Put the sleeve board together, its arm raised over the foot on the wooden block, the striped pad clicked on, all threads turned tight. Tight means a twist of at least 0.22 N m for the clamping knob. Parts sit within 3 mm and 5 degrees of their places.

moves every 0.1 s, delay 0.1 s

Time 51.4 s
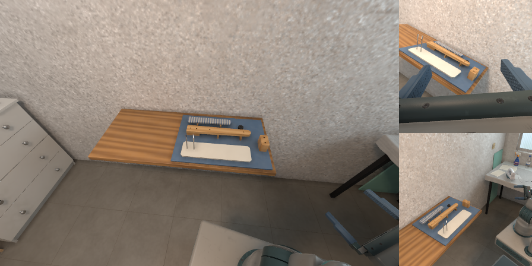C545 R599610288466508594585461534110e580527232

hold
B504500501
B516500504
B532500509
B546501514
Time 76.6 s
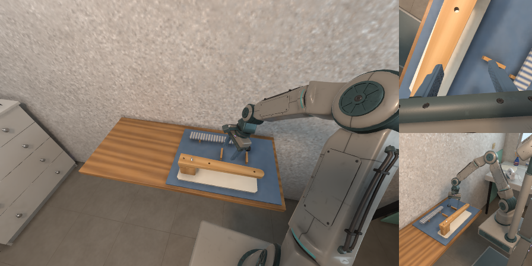C546 R534652363472596497464492593071e572539300

R524503515504480495500
R524504515503481495500
R525504515503481495500e510511508
R525503514503480495500e511511507
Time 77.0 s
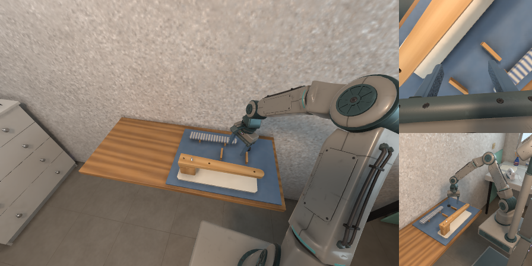C546 R544653369480598495440492579071e575542303

R524503515504480495500
R524503515504480495500
R524503515504480495500
R524503515503480495500
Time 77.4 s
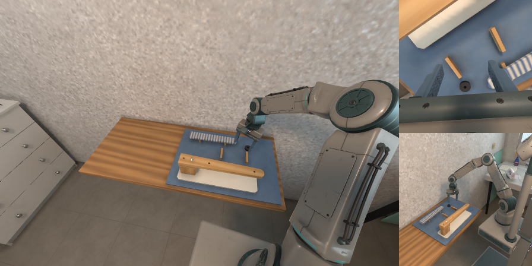C546 R554655375488599495420493559071e579547306

R524503516503481495500
R524506517504481495500
R524511518504481495493
R522524522503483496500
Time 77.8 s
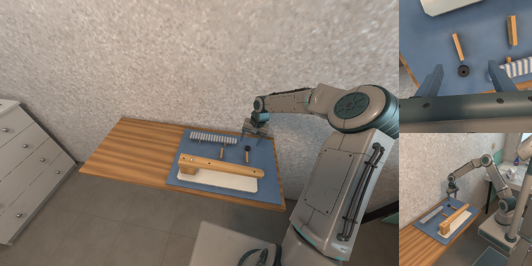C546 R564656381496600498406497535071e582551309

R519538527502487497490e510534525
R513546527501493498500e507539528
R508545523e503537525
R503535517e500529519
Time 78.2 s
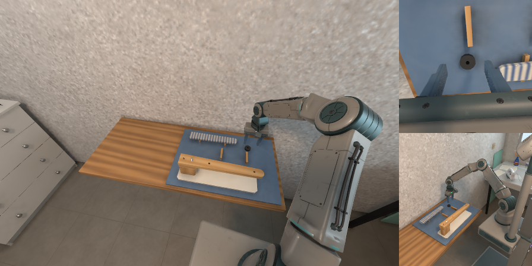C546 R570672391499600499402500519059e585563317

R502525512e499521513
R501513507e499511506
R500505502501500500497
hold
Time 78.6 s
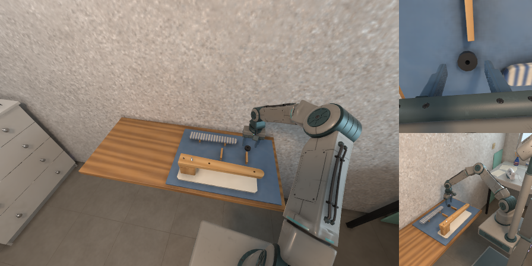C546 R571681395500600499402500520059e586572323

hold
R500500500
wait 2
R499508500500499500500
R498515500500497500500
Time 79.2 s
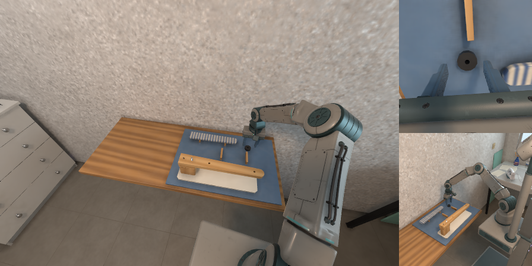C546 R571680395500600500402500519056e586572323

R498519500
R499516500
R500510500
hold
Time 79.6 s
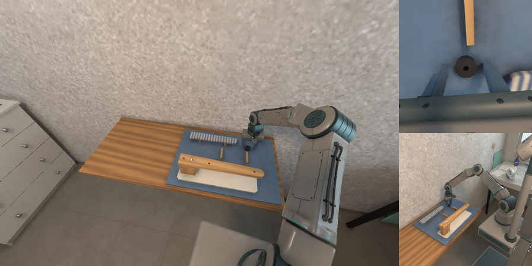C546 R571687395500600500401500517056e585576325

hold
hold
R500500500500500500460
R500500500500500500460
R500500500500500500460
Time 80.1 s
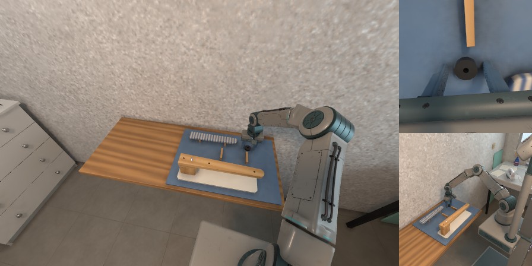C546 R571688396500600500401500517054e585576326

R500500499500500500490
R499492497500497500490
R499479494500493500490
R498463491500489500500
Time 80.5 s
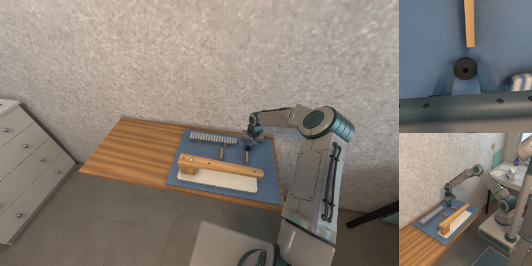C546 R571687395500600500401500516035e585576325

R497452487500486500500e505468478
R493449484500483500500e504467476
R487453483500481500500e501469477
R478462483499480500500e496474482
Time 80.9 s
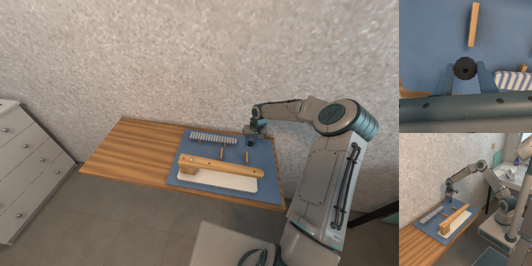C546 R569670391500600501400500497035e587564317

R470472484499480500500e493480488
R465481485500480500500e491485492
R462487485500480500500e490488496
R460489485500481500500e488490498
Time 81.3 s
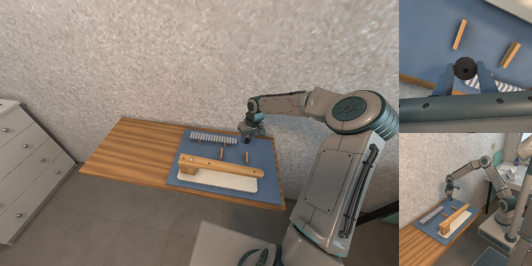C546 R558658384500600500405500470035e584555311

R459490486500481500500e488492499
R459490486500480500500
R459490485500480500500
R460490485500480500500
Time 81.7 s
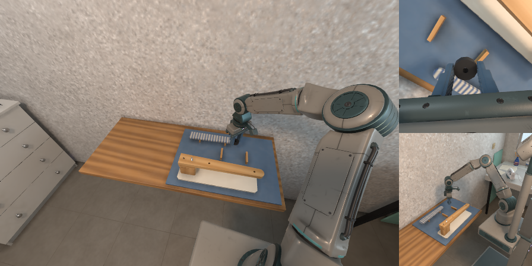C546 R542653378500600500417500445035e579551311

R459490485500480500500
R460490485499480500500
R459490485499481500500
R459490486500481500500e488499505
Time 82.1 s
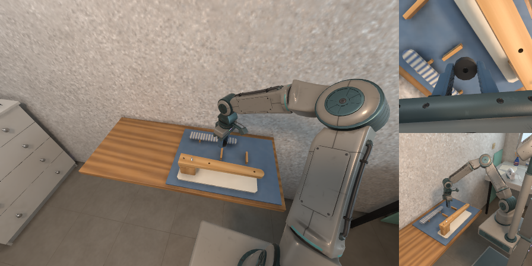C546 R525649373500600500435500424035e574548311

R459490486500480500500
R458491485500480500500
R456493483500480500500
R455497482500482501500
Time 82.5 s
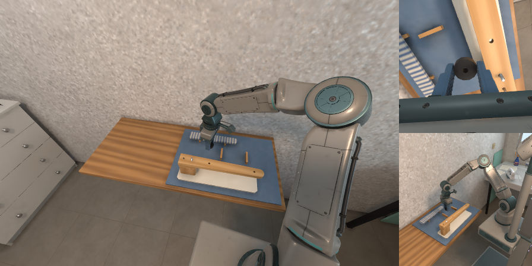C546 R509646367500600500458500409035e568548313

R456501481500485501500
R463505484500488500500
R471505487500491500500
R483503492e492506506
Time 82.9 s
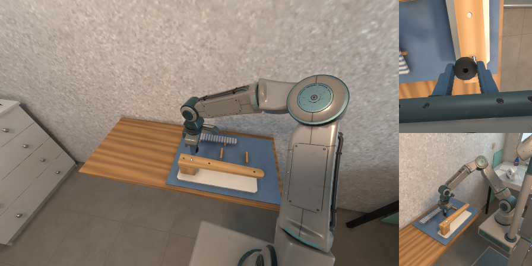C546 R491646360500600500479500402035e559549316

R493501496
hold
hold
R504507499
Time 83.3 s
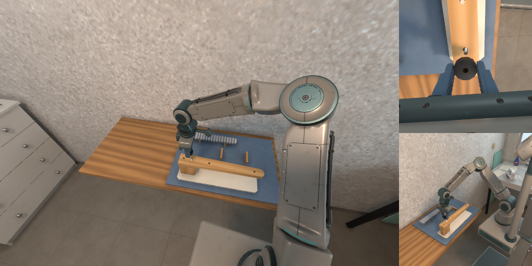C546 R487646358500600500483500401035e557550318

R508514497
R508517497
R504515498
R501509500
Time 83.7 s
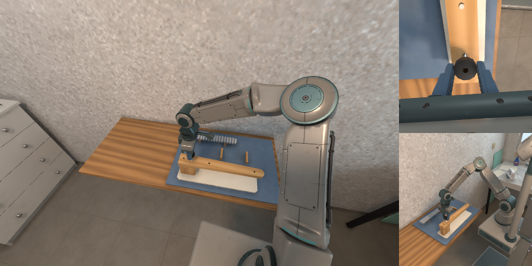C546 R489651357500600500483500401035e558551319

hold
R500500500
hold
hold
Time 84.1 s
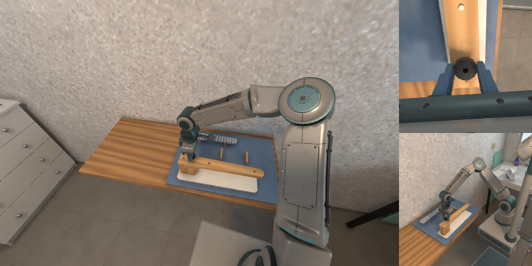C545 R489653357500600500483500401035e558552319

R500502501
R501504501
R500507501
R500509500
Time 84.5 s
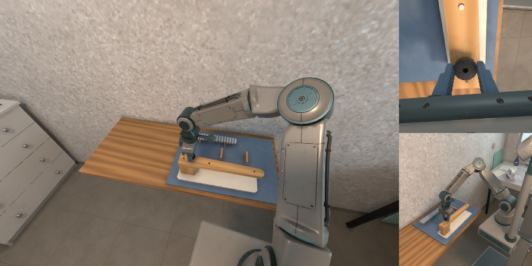C545 R489654357500600500483500401035e558552320

R500511500
R500510500
hold
hold
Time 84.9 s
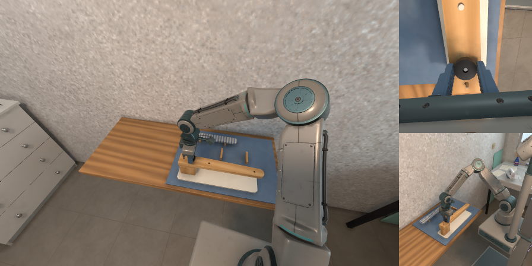C545 R489658357500600500483500401035e557554321

hold
R500502500500521500500
R500502500500543500500e488490494
R500502500500556500500
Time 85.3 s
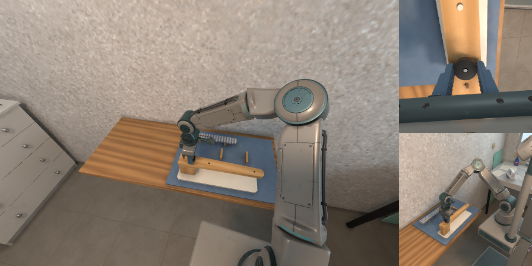C545 R489658357500600500475500403035e556553321

R500502500500558500500
R500502499500558500500
R499502499500558500500e482489490
R499502499500558500500
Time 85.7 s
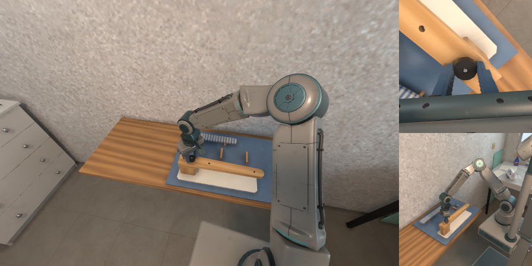C545 R489658357500600500414500449035e549548317

R499502499500558500500
R499502499499557500500
R499502499499557500500e482493492
R498502499500558500500
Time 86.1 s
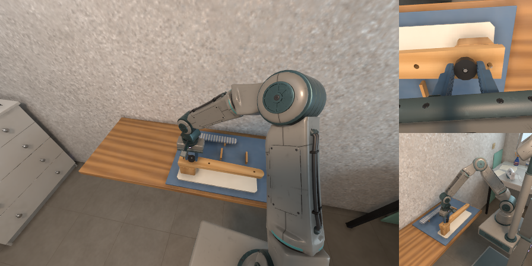C545 R490658357500600500403500525035e542543313

R498502499500558500500
R498502499499558500500
R498502499499557500500e483497493
R498502499499558500500
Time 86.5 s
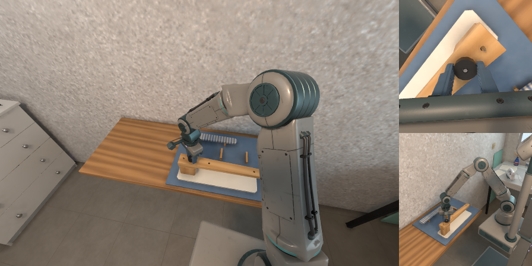C545 R490658357500600500450500587035e534541309

R497502499499558500500
R497502499499558500500
R497503499499557500500
R497503499499557500500e474499489
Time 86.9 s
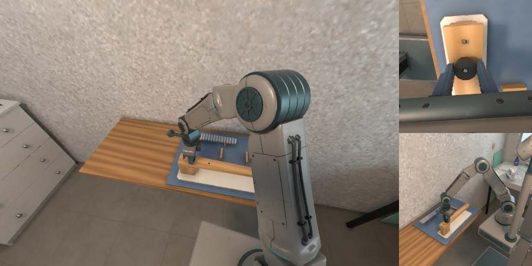C545 R490658357500600501527499596035e527539305

R497503499499556500500e464500484
R498504499499550500500e456503481
R498504499498542500500e447508477
R499505499498537500500e440515475
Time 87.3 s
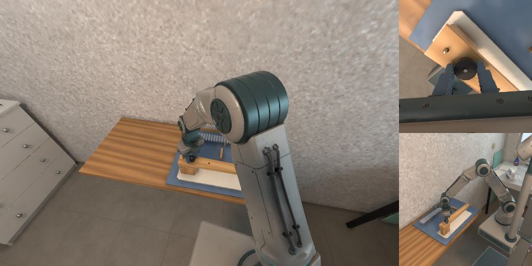C545 R490658357500600501585500552035e515538298

R499505499499534500500e437521474
R499505499499532499500e437529475
R500506499499530499500e433541475
R500506499499529499500e428557474
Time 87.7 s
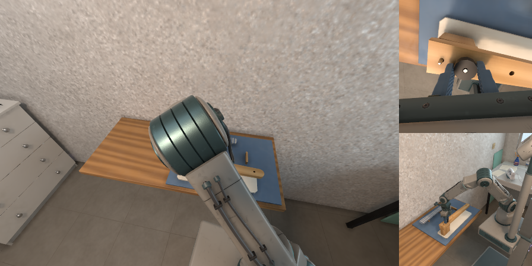C545 R490657357500600500600500507035e492545288

R500505500500520499500e445550480
R499505500500509499510e472530491
R500505500500502500509e491511498
hold
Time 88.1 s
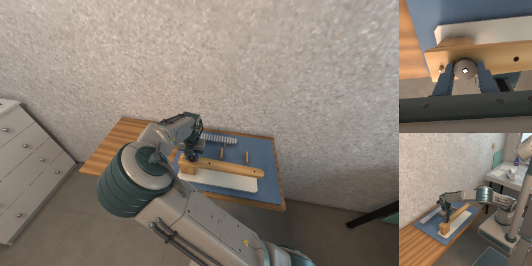C545 R489657357500600500598500480040e472560281

hold
R500500499500498500500
R500500500500481500500
R500500500500459500500
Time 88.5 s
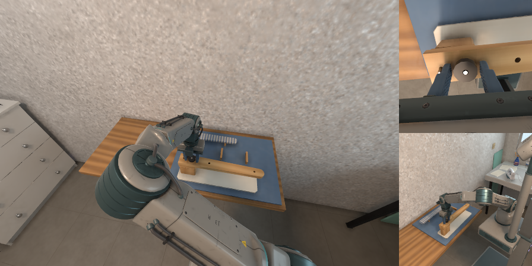C546 R489658357500600500598500480044e471561280

R500500499500444501500
R500500499500440501500
R500500500500440501500e517484506
R500499500501440501500
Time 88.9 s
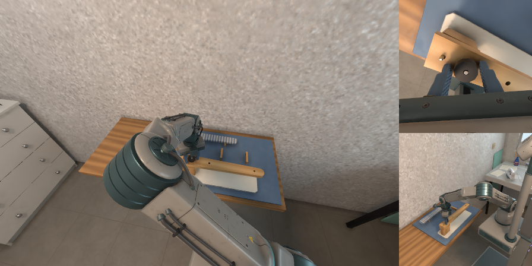C546 R489658357500600500589500545044e478555283

R500499500501439501500
R500499500500439501500
R500499500500440501500
R500500500500440501500e518489508
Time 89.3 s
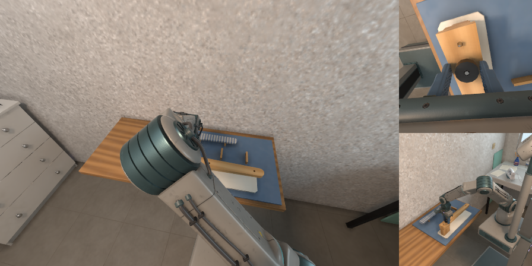C545 R489658357500600500525500597044e485549286

R500499500500440501500
R500500500500440500500
R500499501500440501500
R500500500500440501500
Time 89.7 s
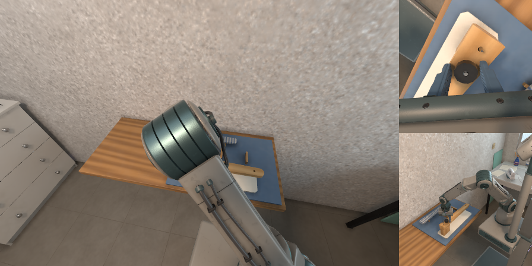C546 R489658357500600500446500584044e493544289

R500499500500440501500
R500500499500440501500e517494507
R500499500500440501500
R501500500500440501500
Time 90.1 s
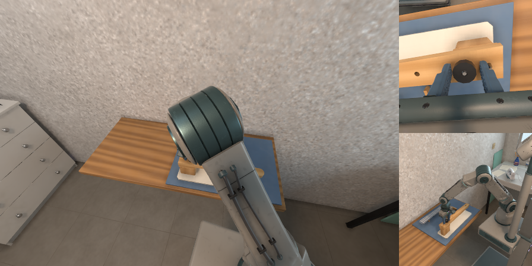C546 R489658357500600500401500516044e501541292

R501499500500440501500
R500499500500440501500
R500499500501440500500
R500500500501440500500
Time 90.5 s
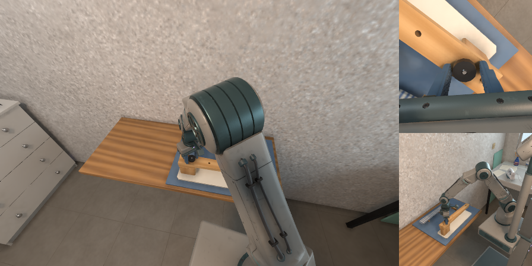C546 R489658357500600499422499437044e509539296

R500500500500440501500e515498508
R500500500500440501500
R500500500500439500500
R500500500500439500500
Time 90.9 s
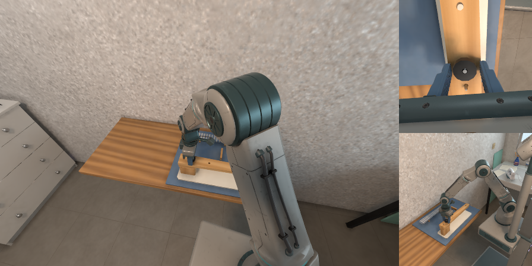C546 R489658357500600500495500400044e515538299

R500499500500440501500
R501500500500442501500
R501500500500459501500
R500500500500481500500
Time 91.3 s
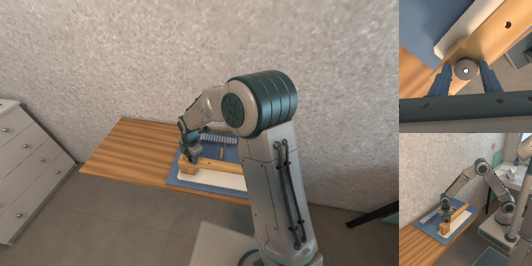C546 R489658357500600500570500429044e523539303

hold
hold
hold
R501499500
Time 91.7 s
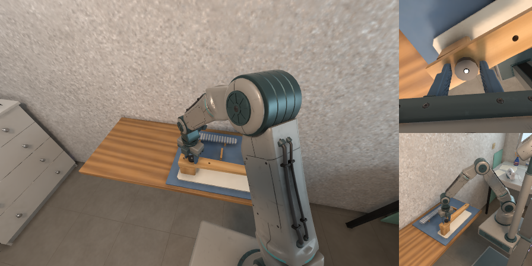C545 R489658357500600500581500442044e524539304

R502498500500500500460
R502498500500500500460
R500499500500500500467
hold
R500499500500504500500e496499497
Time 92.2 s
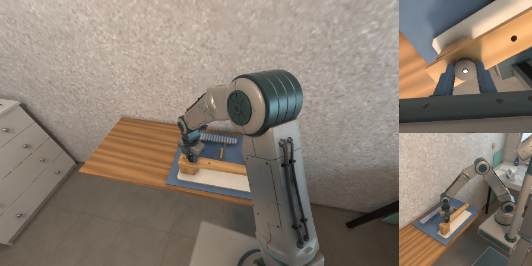C546 R490658357500600500581500442032e525539303

R500499500500523500500e491499494
R501499500500545500500
R501499500500558500500
R501499500500560499500
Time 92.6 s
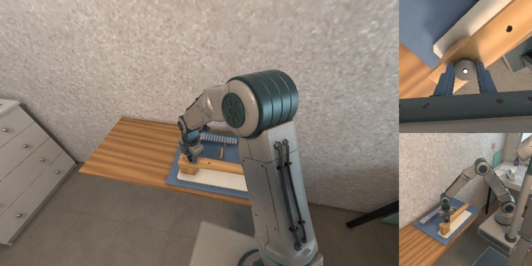C546 R490658357500600500560500420032e522538302

R501499500500560499500
R501499499500560499500e481500491
R501500499499560499500
R501500499499560499500
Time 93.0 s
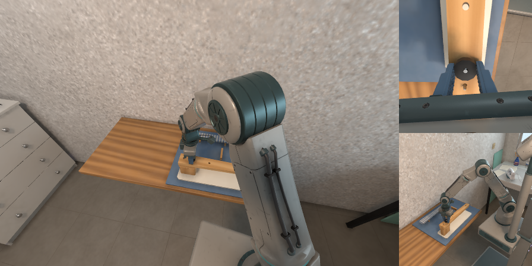C546 R489658357499600500481500402032e515538298

R501500499499561499500
R501500498499558499500e480504490
R501500498499545499500
R501500498499530499500
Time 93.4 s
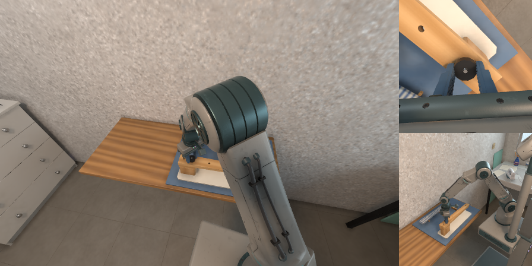C546 R490658357499600501415500448032e508539295

R501500498499522499500
R501500498498520499500
R501500498498519499500
R500500498498519499500
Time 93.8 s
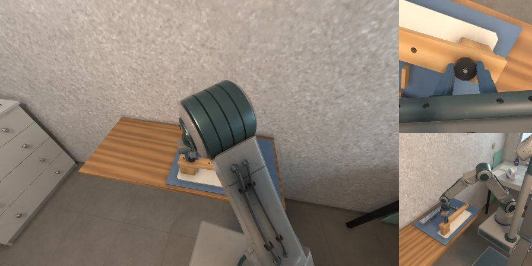C546 R490658357499600501402500482032e505540293

R500500498499520499500
R500500498499520499500
R500500498498519499500
R500500498498519499500
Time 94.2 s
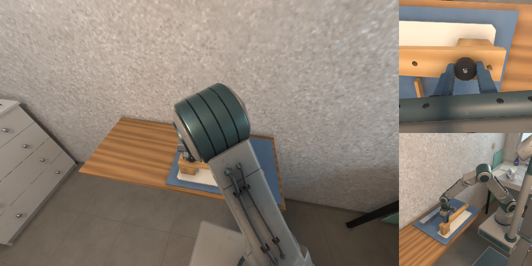C546 R490658357500600501401499510032e502540292

R500500498498520499500
R500500498498522499500
R500500498498535499500e485506495
R500501498498550499500
